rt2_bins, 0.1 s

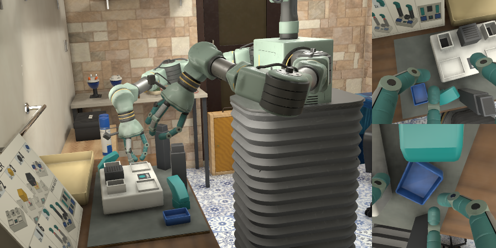R 567 -129 840, -17 6 -98, -34 -94 0, 51, tips 0 -73 146, 12 7 147, -12 7 147. L 521 238 1038, 58 -12 -81, 23 -93 30, 48, tips 0 62 147, 13 -7 147, -16 -10 147. Base. Camera 615 1320 1334, -16 -96 -25, -98 18 -5

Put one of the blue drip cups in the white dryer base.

0 127 128 122 128 127 127 163 128 128 128 128 128 128 128 128 128 128 128 128 128 128 128 168 128 128 128 128 128 128 128 128 128 128 128 128
